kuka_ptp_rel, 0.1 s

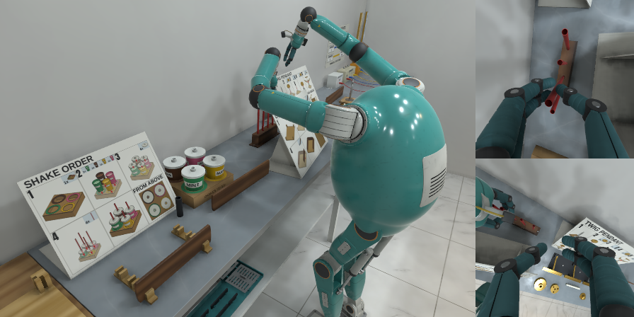R joints 114 44 -52 71 -102 105 -87, 595 -113 394, 43 3 -90, 66 -69 29, 22, tips 0 -21 146, 12 19 146, -12 19 146. L joints 98 32 -50 72 73 -98 75, 594 30 223, 26 -11 -96, -92 -34 -21, 2, tips 0 10 146, 12 -7 146, -12 -11 147. Torso joints 469. Base. Camera -508 1096 722, 68 -55 -48, -63 -78 0

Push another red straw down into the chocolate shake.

R: PTP_REL {A1 -0.09, A2 0.02, A3 -0.01, A4 0.13, A5 -0.01, A6 -0.05, A7 0.08}
R: GRIP(21.9)
L: PTP_REL {A1 0.69, A2 0.38, A3 0.56, A4 -0.55, A5 0.10, A6 -0.32, A7 -0.18}
L: GRIP(0.0)
